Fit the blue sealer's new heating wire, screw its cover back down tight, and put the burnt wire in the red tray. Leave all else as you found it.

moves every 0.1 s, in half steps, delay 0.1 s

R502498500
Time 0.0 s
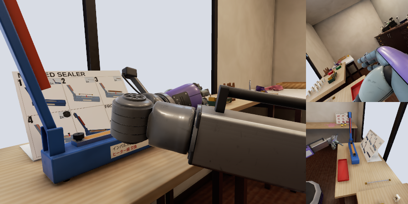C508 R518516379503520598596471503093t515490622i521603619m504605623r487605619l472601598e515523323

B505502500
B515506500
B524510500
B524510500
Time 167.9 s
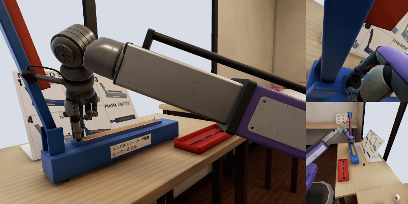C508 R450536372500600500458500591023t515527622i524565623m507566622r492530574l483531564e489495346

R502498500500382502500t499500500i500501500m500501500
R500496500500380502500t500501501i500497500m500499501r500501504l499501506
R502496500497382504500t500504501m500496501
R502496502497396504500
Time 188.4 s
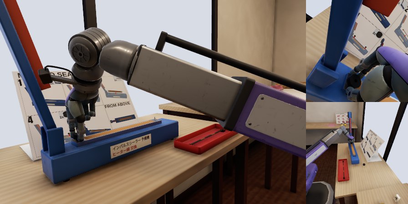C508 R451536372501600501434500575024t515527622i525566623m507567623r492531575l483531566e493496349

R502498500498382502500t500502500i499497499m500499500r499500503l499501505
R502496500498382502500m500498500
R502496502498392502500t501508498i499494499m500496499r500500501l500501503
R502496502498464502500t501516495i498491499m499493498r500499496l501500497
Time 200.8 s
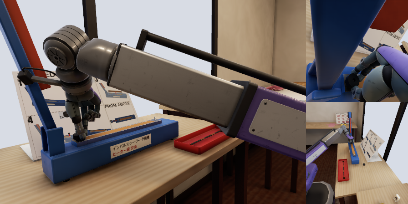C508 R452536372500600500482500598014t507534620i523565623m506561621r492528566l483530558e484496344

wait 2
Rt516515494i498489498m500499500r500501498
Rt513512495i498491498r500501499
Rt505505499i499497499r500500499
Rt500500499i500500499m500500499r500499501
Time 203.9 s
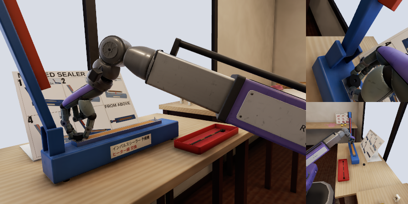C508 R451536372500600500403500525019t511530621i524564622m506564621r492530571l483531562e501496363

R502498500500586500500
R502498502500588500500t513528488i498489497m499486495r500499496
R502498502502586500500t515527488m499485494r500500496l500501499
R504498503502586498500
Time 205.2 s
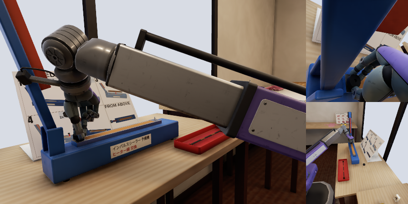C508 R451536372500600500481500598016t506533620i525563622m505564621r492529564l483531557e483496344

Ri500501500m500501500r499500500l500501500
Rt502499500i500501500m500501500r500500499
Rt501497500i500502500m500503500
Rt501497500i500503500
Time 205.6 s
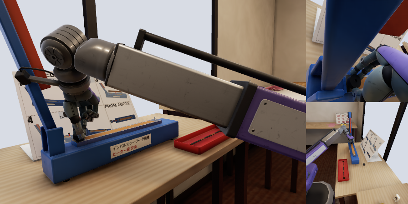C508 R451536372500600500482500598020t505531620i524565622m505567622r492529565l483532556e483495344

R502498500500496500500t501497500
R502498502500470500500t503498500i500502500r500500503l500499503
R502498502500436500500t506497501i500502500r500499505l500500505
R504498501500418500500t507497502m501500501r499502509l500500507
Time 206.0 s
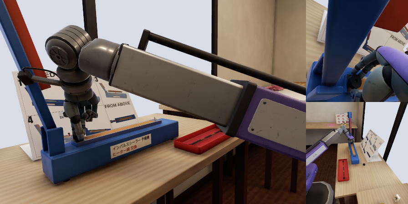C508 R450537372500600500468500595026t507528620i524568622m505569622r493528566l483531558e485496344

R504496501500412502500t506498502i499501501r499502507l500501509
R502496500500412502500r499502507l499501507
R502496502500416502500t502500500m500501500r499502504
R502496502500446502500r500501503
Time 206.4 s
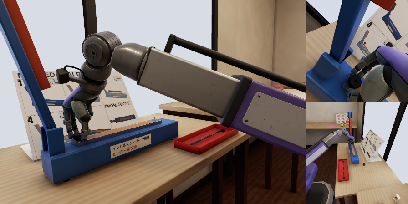C508 R450536372501600501418500558029t514525622i524570623m506569623r492530575l482532567e497496353

R502496502500478502500t501500500r500501502l500500504
R502498500
Ri500497500
Rt501504500i500493499m500496500
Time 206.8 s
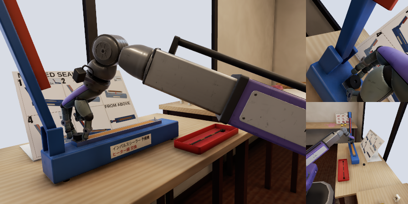C508 R450536372500600501410500543030t514525622i523570623m506570622r491531578l482532570e500496359

Ri500493499
Rt500504500i500494499
Rt500499500i500501500m500496500
Rm500496500
Rm500496500
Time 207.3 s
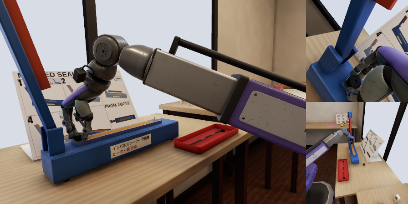C508 R450536372500600500410500543024t515527622i524565623m506565623r491532578l482532571e500496359

Rt501507499i500498500m500498500l501500500
Rt502518495i499492499m500494497r500499496l501500497
Rm500493497l502499496
R502498500500504500500t501517494i499493498m500492496r500499496
R502498500500530500500t501519493i499491497m499490496r500499496l502499496
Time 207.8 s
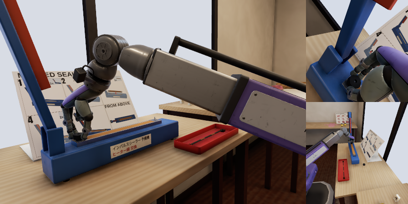C508 R450536372500600500410500543020t515529622i523564623m506564623r492531576l482532568e500496359

R502498500500564500500t502522491i499490497m499489495r500499496l501499496
R502498500500582500500m499488495r500499496
R502498502500588500500t506523491i498490497m499486494r500499496l501499496
R504498503500588500500t509525490i497489497m499483493r500499496
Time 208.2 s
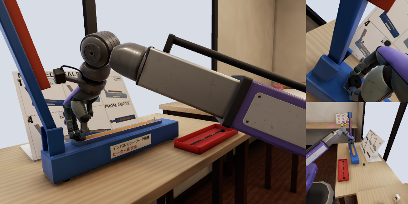C508 R450536372500600500432500573018t510530621i524562622m506566623r492530572l483530563e495496351

R504496503500584500500t512528488i496487496m499482492r500499496l501500497
R506496503500558498500t516529487m499481491r500499496
R506496503500526498500i496487496r500499496l500501498
Rt520529486r500500496
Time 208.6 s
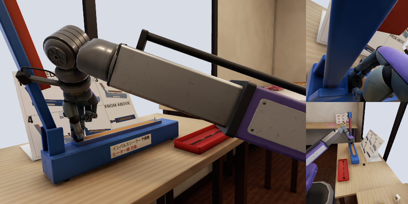C508 R450537372500600500479500598016t504532620i525561622m505564623r492529568l484530559e483495344

Ri497486495m500484492l500501499
Rt516525489i497488496m500487494
Rt506510498i499495499m500495498r500499500
Rt499500500i500499500m500501500r500500501l500500501
Rt500499500i500501500
R502498498500502500500r500500501
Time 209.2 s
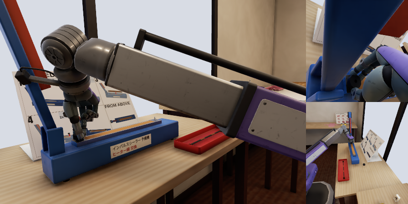C508 R450536372500600500481500598017t506531621i524563623m505564622r492528566l483531558e483495344

Rt501499500i500501500m500501500
Rt501497500i500502500m500502500
hold
R502496500
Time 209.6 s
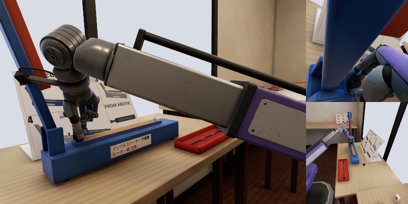C508 R450536372500600500482500598021t505529621i524565623m505566623r492528567l483531558e483495344

R502480500t503495500i500505500m500504500r500501503l500500503
R504462503t506492501i500509500m501508500r499502505l500500505
R512454514504498509500t507492501i500510500m501509500r499501505l500499507
R523458529511494516500t506495501i499506500r500500505l500501508
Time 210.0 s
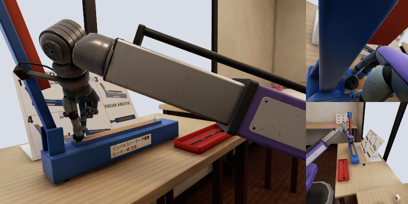C508 R451533372500600500482500598031t508524621i524570623m505570623r492529570l483530561e483492344

R538466548516490523500m501502500r500500504
R547472563517488528500r500501503
R552478570519484528500t501500500l500502504
R552482574520480526500r500501501l500501502
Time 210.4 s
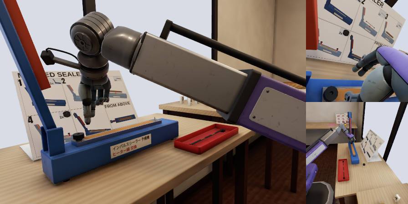C508 R457525381485598509476487596042t514519622i523576623m506576623r492530576l482531568e497491348

R553486577522478524500r500501501l500501502
R555488579522476522500
R560492584523474516500
R559496588522472512500l500500501
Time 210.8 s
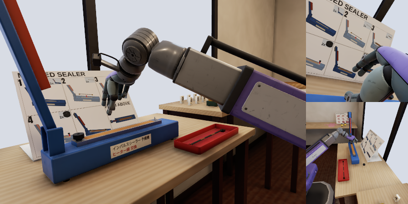C508 R467522398466592519465468588042t515519622i523576623m506576623r492531578l482532569e519497360

R561500592521470506500
R562502595518470499500
R562506597516470493500
R560512596512468488500
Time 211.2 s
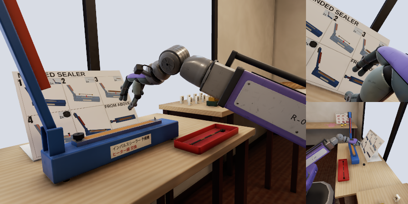C508 R479522417457587524449455573042t515519622i523576623m506576623r492531578l482532570e537503376

R556516594509468481500
R553520587504472476500
R550528582499474473500
R545536577495476473500
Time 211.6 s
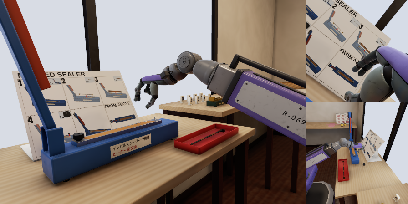C508 R490526436463591521429458557042t515519622i523576623m506576623r492531578l482532570e548503397

R538546570493478470500
R533554563490480468500
R528562550488482467500
R520568536485486469500
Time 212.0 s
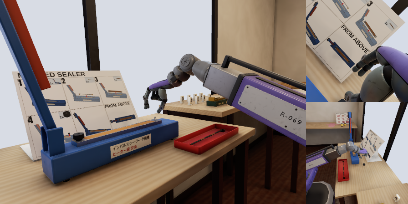C508 R499536450481597511414478546042t515519622i523576623m506576623r492531578l482532570e549503418

R510560522488490476500
R504546511491494482500
R502526502494496489500
hold
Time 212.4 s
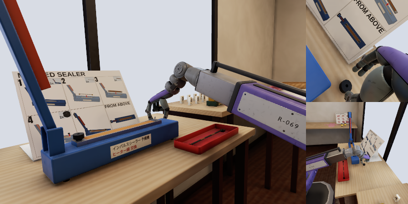C508 R502549456498600501408497539042t515519622i523576623m506576623r492531578l482532570e545507429

hold
hold
hold
R502504500t500501500
R502512500t501502500
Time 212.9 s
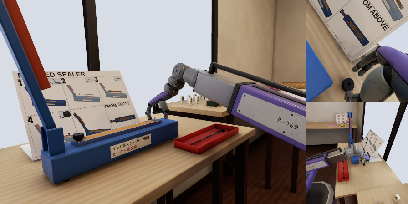C508 R502550456500600500408500539042t515519622i523576623m506576623r492531578l482532570e544508429

R502520500t501509498i500497500m500496499r500500498l501500499
R500522498t500502500i500498500m500498500r499500500l500500501
R500518498t500504500i500495500m500495500
R502514500t500505501i500493500m500493501
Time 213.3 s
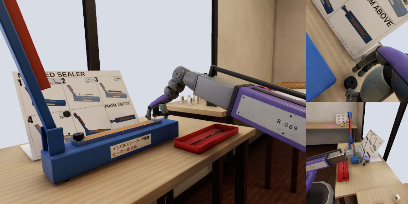C508 R502554456500600500408500539034t515525621i523574623m506573622r492531577l482532570e544511429

Rt500508500i500490500m500490500
Rt500504499i500499500m500499500r500500499l501500500
Rt501511497i500495499m500495498r501499496l501500497
Rt502518494i499493498m500493497l502499496
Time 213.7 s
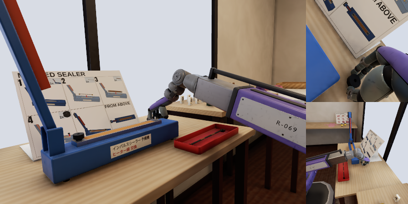C508 R502556456500600500408500539023t515529622i523567623m506566623r491531578l481532571e544513429

R500496498t502518494i499489498m499490497r500499496
R500480498i499489498r500499496l502500496
R501462496500496500500t501517494i499488498m499491497r500499496l502500496
R501436486500486500500i498488497m500491497r500499496
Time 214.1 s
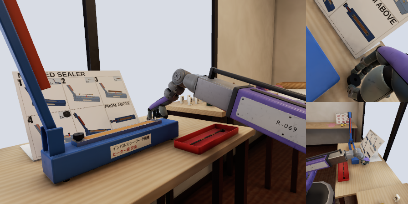C508 R502554455500600500408500539019t516532621i524567623m506565622r492530574l483531566e544512429

R499420471500476500500r500499496l501499496
R498416455500468500500
R497424440500464500500t502518493r500499496l500500496
R494438430500462500500i499490497r500499496
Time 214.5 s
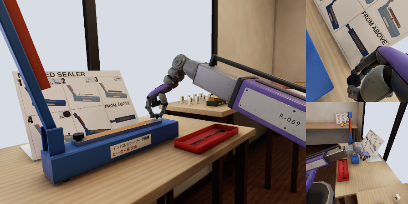C508 R502540450500600501403500524019t515531621i523566623m506565622r492529570l484530561e544499428

R494448424498462500500
R493460415498462500500r500500496l500501498
R492468409498464500500
R494486422498476502500
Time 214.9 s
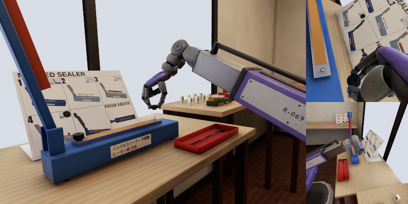C508 R500528434500600501400500497019t515532621i524566622m506565622r492528567l483531558e542490421

R496500442498486502500r500500497
R499506469498492500500
hold
hold
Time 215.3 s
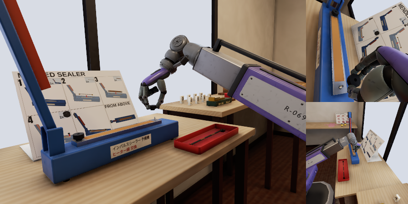C508 R499527422500600500401500485019t515532621i524566622m506565622r492528564l483531556e541489414

R502498500
R502500498
R507512497
R513524496
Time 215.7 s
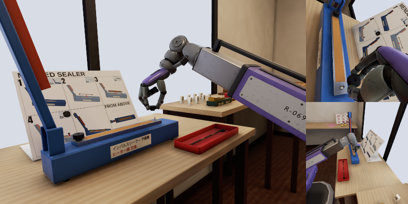C508 R499528422500600500401500484019t515532621i524566622m506565622r492528564l483531556e541489414

R513526498
R508522499
R504520499
R502516498
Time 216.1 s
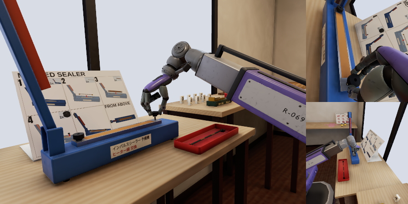C508 R501533421500600500401500484019t515532621i524566622m506565622r492528564l483531556e543494413

R502508500
R502502500
hold
hold
R500498500500546500500
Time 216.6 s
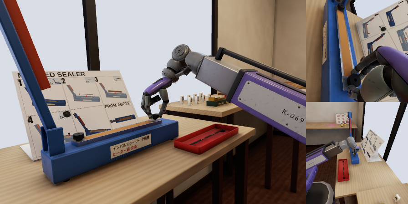C508 R501535421500600500401500484019t515531621i524566622m506565622r492528564l483531556e543496413

R500498498500594500500
R500498498502616500500
R500498500502618500500t504519493i498490498r500501499
R500498500502616500500
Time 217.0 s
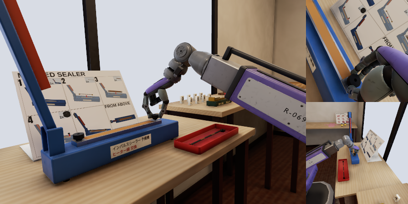C508 R501535421501600499407501536019t514531621i524566622m506564622r492528564l483531556e544497400

R500498500502616500500
R500498502502616498500
R500498502502616498500t502515495i499492498m500494498
R500498502502616498500t500505498i500498499m500498499
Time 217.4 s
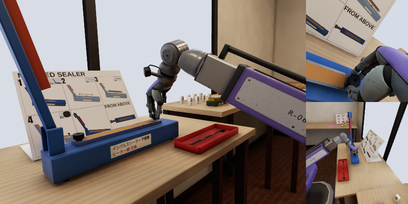C508 R501535421500600499464501593019t516531621i523566623m506564622r492529564l483531556e533497385

R502498502502600498500t500501500i500501500m500501500r500499500
R502498502500526498500t500500499m500501500r500499500
R502500502500440500500t501500500i500502500m500501500r500500499
R504500501500396500500i500502500m500502500r500501500
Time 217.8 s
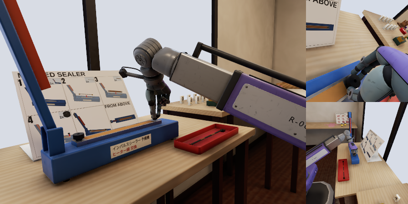C508 R500535421500600500520500598023t514528622i523566622m506565622r492528564l483531556e519496383

R502498500500384500500t500499500i500503500m500503500l500500501
R502498500500384500500i500501500
R502498500500384502500t500501499i500498500m500499500
R502498500499382504500m500499500r500500501l500500501
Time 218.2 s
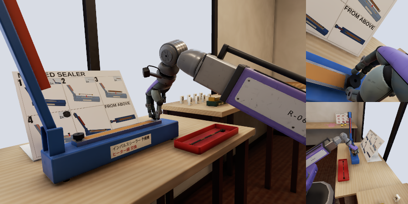C508 R500536421501600500446501584027t516527622i523569622m506567622r493529565l483531557e536497387

R502498502498382502500t499501500i500502500m500500501r499502513l499501514
R502496502498384502500t499503501i500500501m500501501
R502496502500398502500t499498501i500498501
R502498500499476504500m500501500l500501504
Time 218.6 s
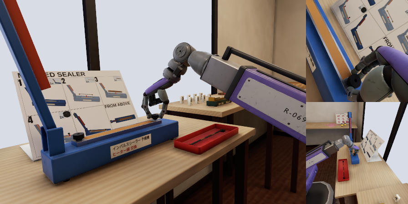C508 R500535421501600501401501516025t515528622i523569623m506567623r492530575l482531567e544496405

R502500500498560502500t500502499i500496499m500498499
R502498498498604500500t501511497i500493498m500494498r500500498l501500499
R502498500500616500500t502519494i499490498m500490497r500499496l502499496
R502498500502616500500t503522492i498488497m500489496
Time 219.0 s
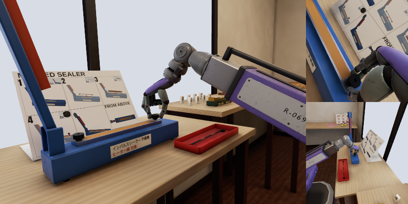C508 R500536421501600500407501536022t514529622i524565623m506566622r492531578l482532570e544497400

R500498500502618500500m500491497r500499496l502499496
R500498500502616500500i498488497r500499496l502499496
R500496500502616498500t503515495i499491498m500494498r500499497l501500498
R500496502500616498500t501505498i500497499m500498499r500500501l500500501
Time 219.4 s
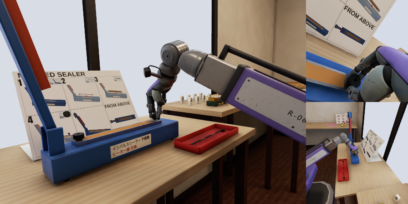C508 R500536421500600500464500593019t514530621i524565623m506564622r492530574l483531565e533497385

R500496502500604498500t501500500i500501500m500501500
R502496502500526498500t501500500
R502498502500440498500t501500500i500502500m500501500
R504500501500394500500i500502500m500501499l500501501
